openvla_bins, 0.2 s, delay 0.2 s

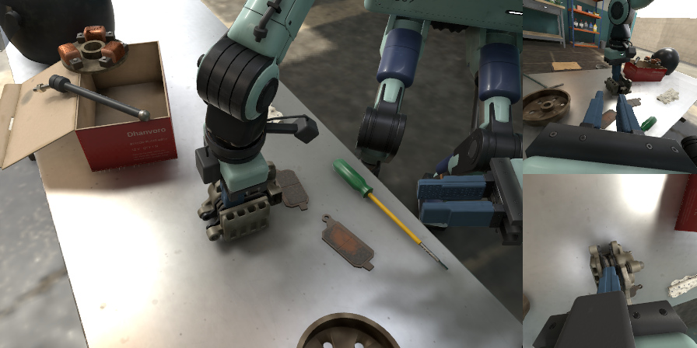R -41 32 596, -8 56 83, -41 -77 48, 0. L 205 33 506, -98 2 20, 12 -73 67, 26. Camera 529, 1 -67 -74

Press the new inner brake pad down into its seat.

122 128 127 116 131 125 0 128 128 128 128 128 128 70
